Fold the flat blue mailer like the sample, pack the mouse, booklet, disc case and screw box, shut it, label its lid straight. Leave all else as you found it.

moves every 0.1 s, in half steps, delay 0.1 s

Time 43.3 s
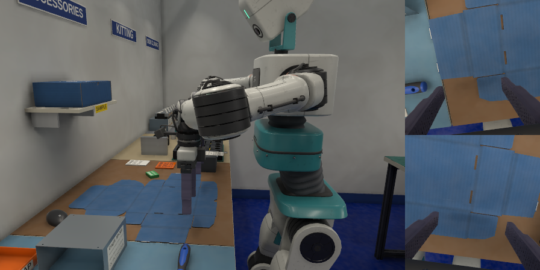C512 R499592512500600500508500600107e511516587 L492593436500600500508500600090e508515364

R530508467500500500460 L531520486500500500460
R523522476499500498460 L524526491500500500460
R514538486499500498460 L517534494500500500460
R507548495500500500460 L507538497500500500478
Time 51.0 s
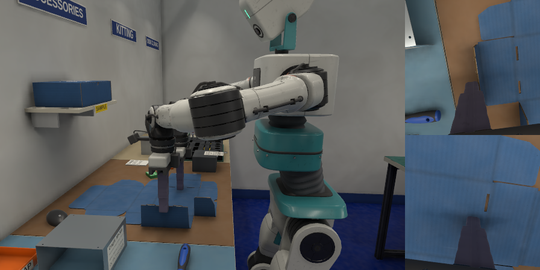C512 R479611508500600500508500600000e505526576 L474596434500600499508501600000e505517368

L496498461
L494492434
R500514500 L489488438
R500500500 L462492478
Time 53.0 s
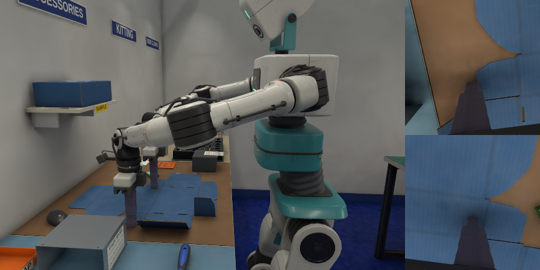C512 R453611510500600500508500600000e500526565 L448612440500600499508501600000e495525385

L498494507
L498484507
L498468511
L499456515
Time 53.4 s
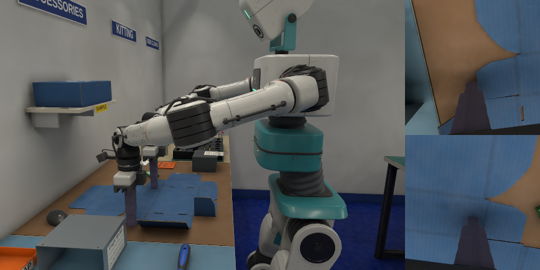C512 R453611510500600500508500600000e500526565 L448610440500600499508501600000e495524384

L500454523e494474502
L501458530
L501464538
L501468542
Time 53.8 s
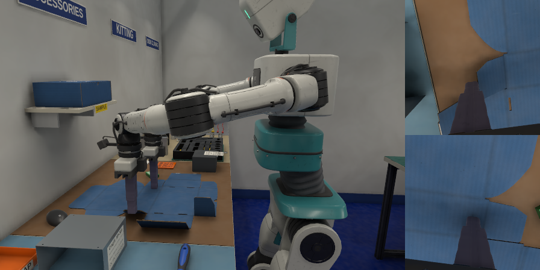C512 R453611510500600500508500600000e500526565 L448601443500600499508501600000e493520385

L501476547
L502484551
L502494551
L503502552
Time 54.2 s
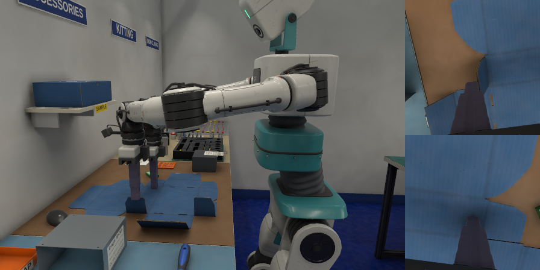C512 R453611510500600500508500600000e500526565 L449594454500600499508501600000e490518393

L503508552
L502512551e488504541
L501518547e491506538
L500524545e493510537
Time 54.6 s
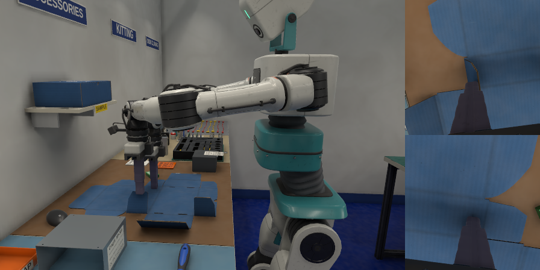C512 R453611510500600500508500600000e500526565 L450596464500600499508501600000e488519400

L500534540e494516536
L499540532
L500544523
L499538513
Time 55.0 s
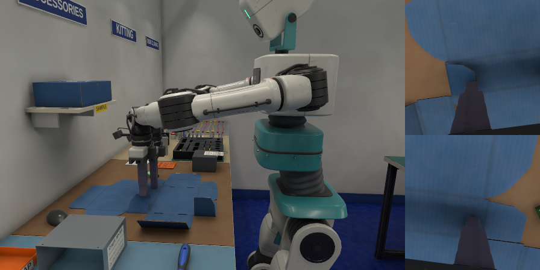C512 R453611510500600500508500600000e500526565 L451602472500600500508500600000e487522408

L497494493
L496444472
L495422457
R500514500 L496428455e506460453
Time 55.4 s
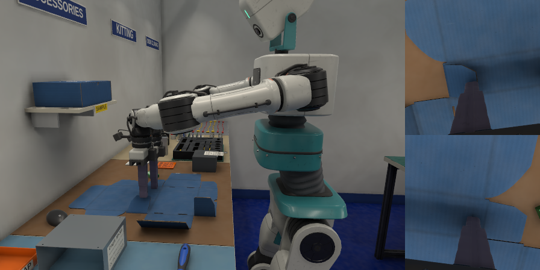C512 R453611510500600500508500600000e500526565 L451601471499600500508500600000e487522406

R500498500 L498458471e503472473
R500484506 L498494490
R503482535 L503532501
R508490566 L505560502
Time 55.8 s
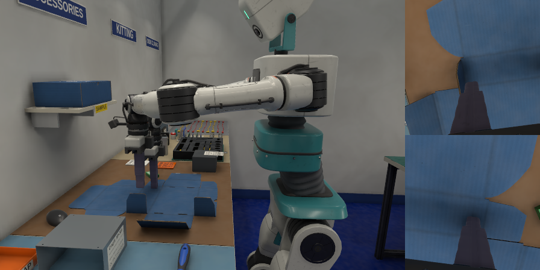C512 R453609511500600500508500600000e501525569 L450592465500600500508500600000e487517400

R509498580 L505578502
R507500581e528488558 L501578502
R507500581e529486553 L500556500
R507502576 L500534500
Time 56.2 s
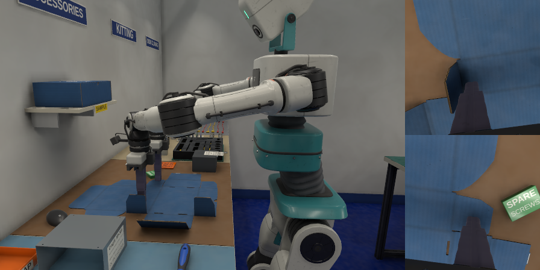C512 R455609527500600500508500600000e506523579 L451606465500600500508500600000e488524402

R507514547 L500524500
R501522515 L500520500
R498518501 L499514498
R499512498
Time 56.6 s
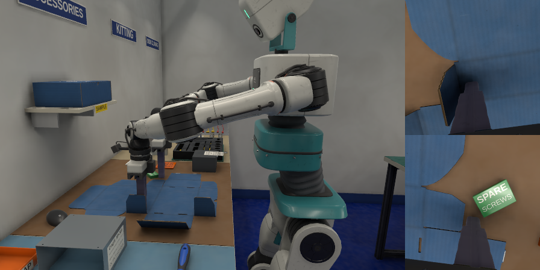C512 R457611537500600500508500600000e511523585 L451611465500600500508500600000e488526403

R499506492
R497502486
R498502488
hold
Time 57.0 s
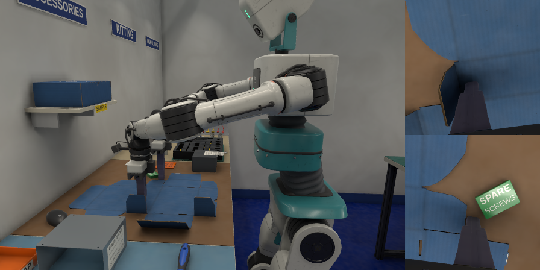C512 R456612536500600500508500600000e510524584 L451611465500600500508500600000e488527403

hold
R499496496
R499486496
R499470492
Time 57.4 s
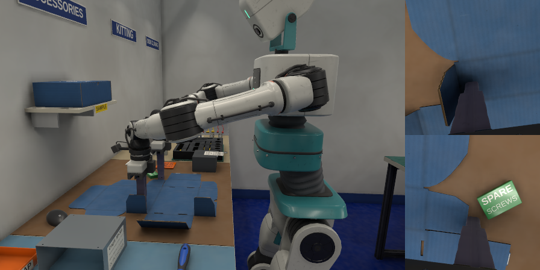C512 R456612535500600500508500600000e510524584 L451611465500600500508500600000e488527403

R500458487
R499454479
R498458471
R497464463
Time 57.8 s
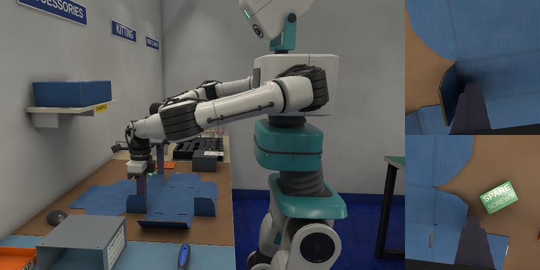C512 R456604533500600501508499600000e509521584 L451611465500600500508500600000e488527403

R495468459e483482478
R495478453e481484473
R494486451
R494494449
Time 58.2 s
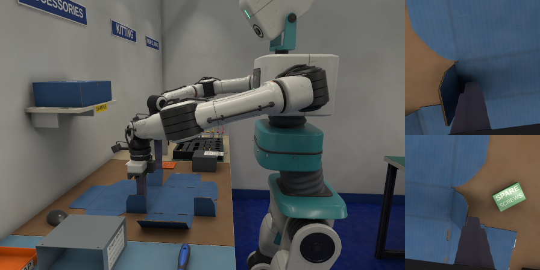C512 R456596525500600501508499600000e506517579 L451611465500600500508500600000e488527403

R494498451
R494504451
R494512451
R495520453
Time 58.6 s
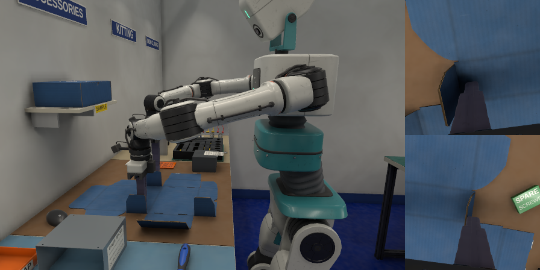C512 R455596513500600500508500600000e501518569 L451611465500600500508500600000e488527403

R496526456
R496532461
R496538467
R497544475
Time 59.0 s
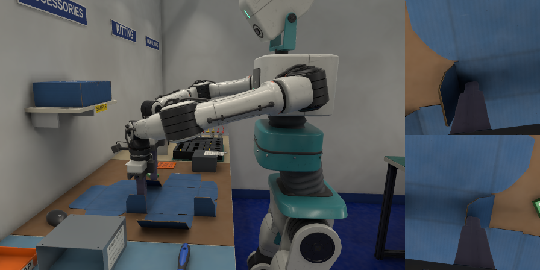C512 R454601505500600500508500600000e499521563 L451611465500600500508500600000e488527403

R497538486
R498492507e498486507
R501442530
R502422544
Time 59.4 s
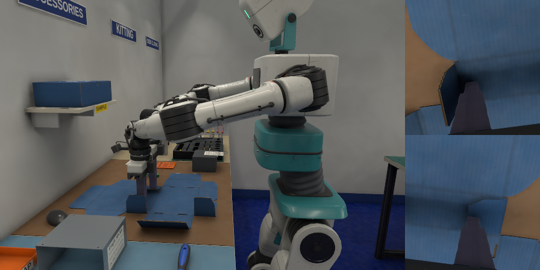C512 R454606502500600500508500600000e498523560 L451611465500600500508500600000e488527403

R504430550 L499512498
R521462562 L499498498
R539494575 L504484499e498482494
R548510582 L532480499
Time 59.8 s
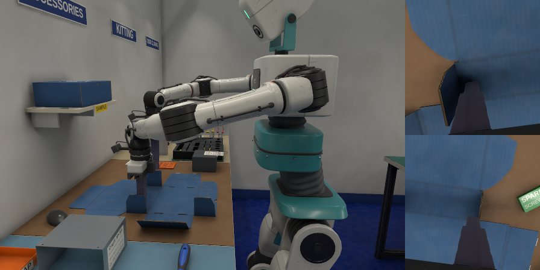C512 R456592513500600500508500600000e502516573 L451611465500600500508500600000e488527402

R551510583 L561488496
R552510581 L574498493
R549510580e558492570 L575500495
R549510580 L575498495
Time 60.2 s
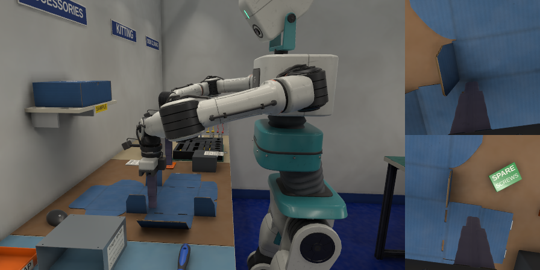C512 R467593531499600500508500600000e513516590 L462608464499600500508500600000e490524396

R549510580 L571500495
R549520580 L544510496
R545532573 L513518500
R529556549 L500522500
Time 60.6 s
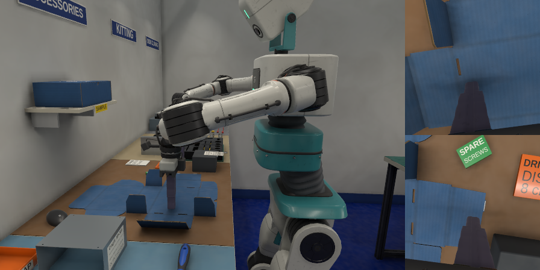C512 R479596549500600500508500600000e529515604 L476609463499600500508500600000e492526391

R513574523 L500522500
R505564509 L500514500
R501540502
R497520499
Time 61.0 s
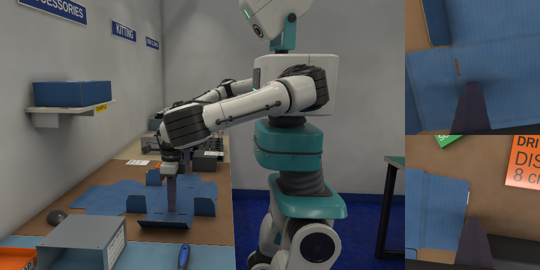C512 R483609556500600500508500600000e534520606 L476611463500600500508500600000e492527392

R497508499
R499504492
R499502485e490494495
hold
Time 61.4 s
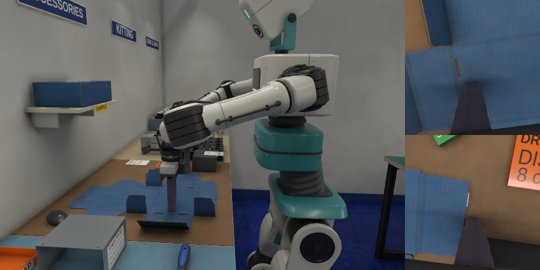C512 R483612556500600500508500600000e533521606 L476611463500600500508500600000e492527392

hold
hold
R498494494
R498484494
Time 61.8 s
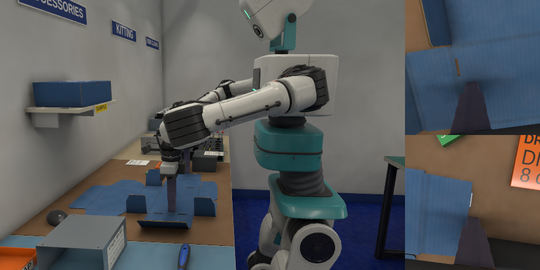C512 R483612554500600500508500600000e532520605 L476611463500600500508500600000e492527392

R498466490
R498452484
R496448474
R495452465
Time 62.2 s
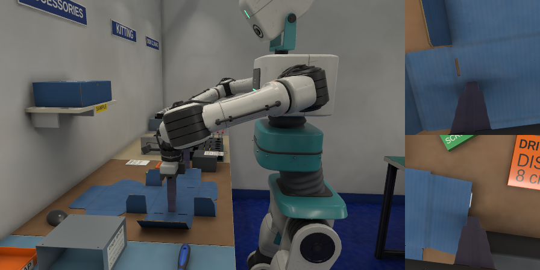C512 R483604553500600501509499600000e532518606 L476611463500600500508500600000e492527392

R496458455
R496466450
R495482448
R494500445
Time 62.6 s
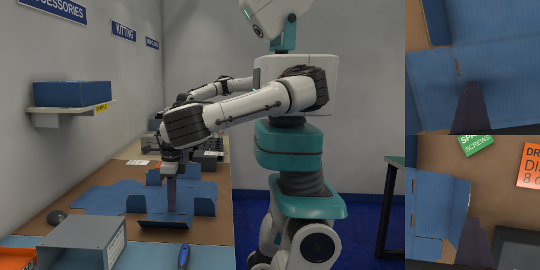C512 R482595545500600501509499600000e528516603 L476611463500600500508500600000e492527392

R493508436
R495504440e461502465
R499500485
R501496538
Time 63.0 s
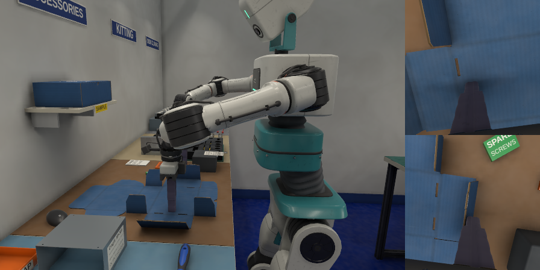C512 R481596534500600501508499600000e520516597 L476611463500600500508500600000e492527392

R503492565
R509488563 L500512500
R534492523 L500498500
R561500481 L504484500
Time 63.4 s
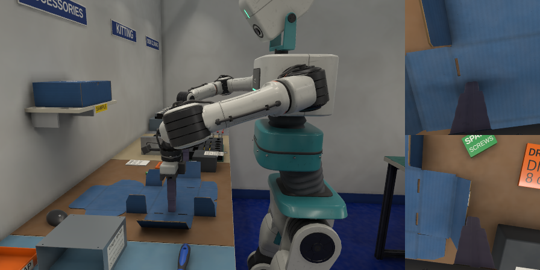C512 R484594545500600500508500600000e528515603 L476611463500600500508500600000e492527392

R574506464 L532482499e501486487
R577510460e497502497 L562490496
R573520462 L575496495
R562534466 L577498494
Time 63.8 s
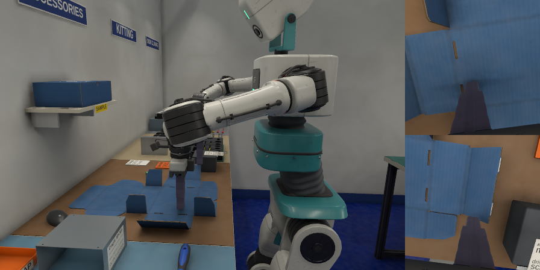C512 R500596537500600500508500600000e530516605 L485608462500600500508500600000e492525390

R541558478 L577500494
R518574491 L571502495
R504560499 L544510496
R500536500 L515518499
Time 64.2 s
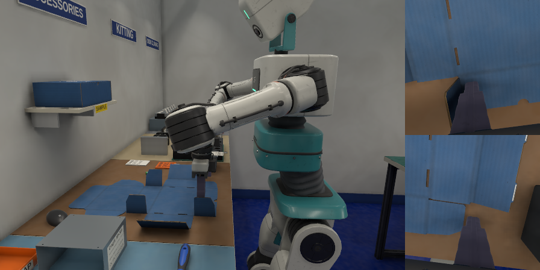C512 R507609533500600500508500600000e528524602 L501609461499600500508500600000e494528387

R500520500 L503522501
R500510500 L500522500
R500502494
R497502486 L500514500
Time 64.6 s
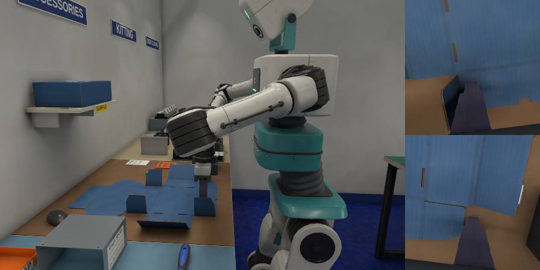C512 R507612533500600500508500600000e528525602 L501611461499600500508500600000e494530388

hold
R498502494
hold
hold
R499494496
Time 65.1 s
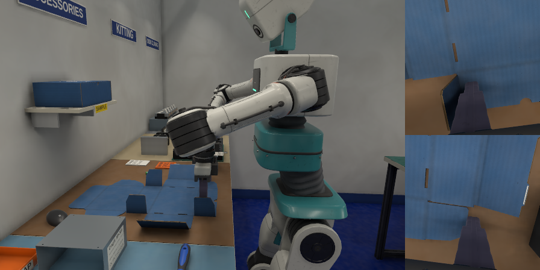C512 R507612531500600501508499600000e527525601 L501611461500600500508500600000e494530388

R498484494
R498468490
R497458486e490478497
R496454478e485478493
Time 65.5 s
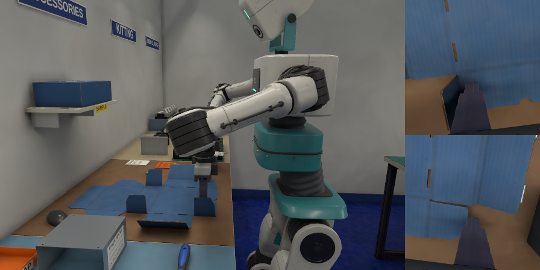C512 R507609531500600501508499600000e526524601 L501611461500600499508501600000e494530388

R495456470e479480489
R497462463
R495470457
R495478453
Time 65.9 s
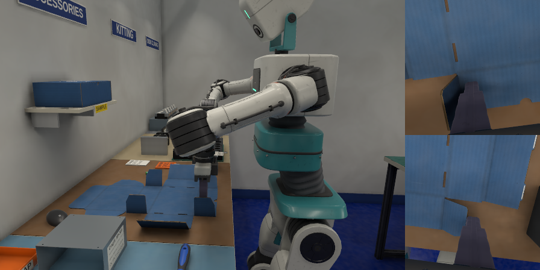C512 R507599526500600501508499600000e522520598 L501611461500600500508501600000e494530388

R494484451
R495494448
R494502449
R494510451
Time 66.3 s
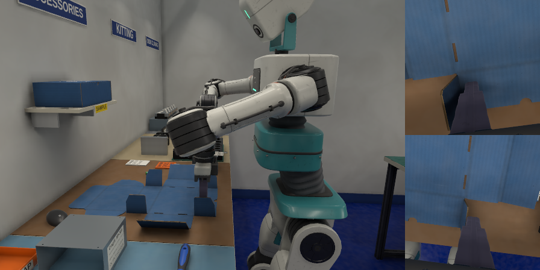C512 R506594516500600500508500600000e513520590 L501611461499600500508500600000e494530388

R494518451
R495522453
R496524456
R496530461
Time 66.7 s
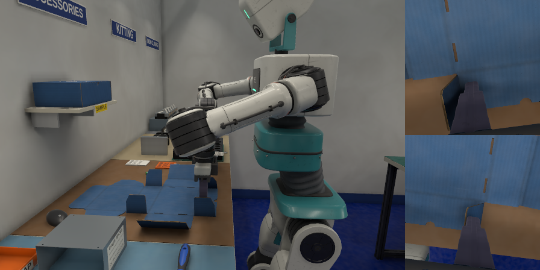C512 R505598505500600500508500600000e507523579 L501611461500600500508500600000e494530388

R496538467
R497544475e493520475
R498536484
R498490507
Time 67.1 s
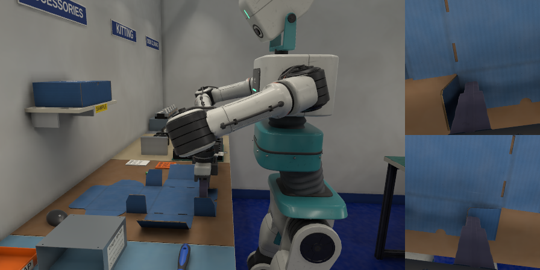C512 R504606498500600500508500600000e504528572 L501611461500600500508500600000e494530388

R500442528
R501422542
R509428541499500498540 L500512500
R537456512500496494540 L500496500e497490499
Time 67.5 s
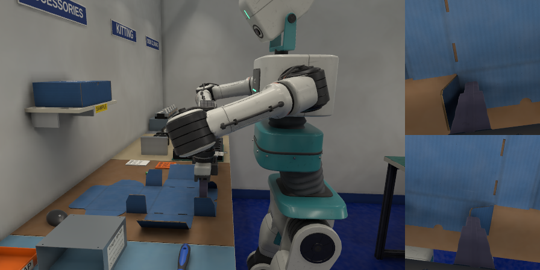C512 R504597502500600500508500600000e505523577 L501611461500600500508500600000e494530388

R566486475500494489540 L494482502502506499500
R576510458502492489540 L471482513500536500500
R565532458501492487540e480526448 L445492525500566500540
R533562468500492487540 L435498531500580500540
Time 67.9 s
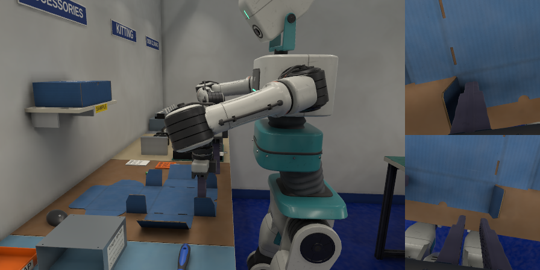C512 R518593498507600500503500600047e503524571 L497609463500600500527500596000e492525391

R505578479500494487540 L433498532500582500540
R496554491499496492540 L433500532500582500540
R497518497499498498534 L433498532501582502540
L435498531501582502540
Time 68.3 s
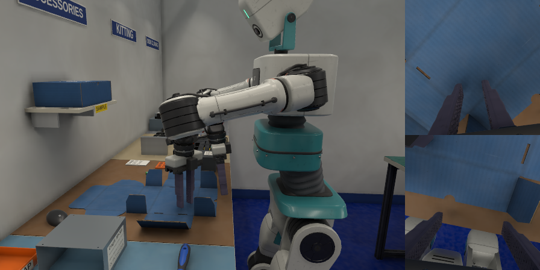C512 R520605494514599500500500600114e503530568 L484608469500600500573500569041e489523397

L435500531501582502524e486488544
R500500500 L433500532501582502500e488488543
L438502530501578502500e491494540
L462508519501548502500
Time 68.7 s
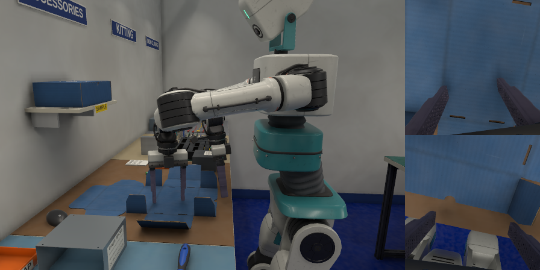C512 R520605494514599500499500600128e503530568 L468608477500600500600500506086e486520409

L488518507500516500500
L500528500
L502532499
L502524499
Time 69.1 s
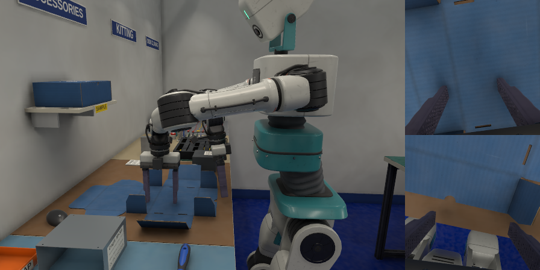C512 R520605494514599500499500600128e503530568 L465611479500600500600500492085e486522410

hold
hold
hold
hold
hold
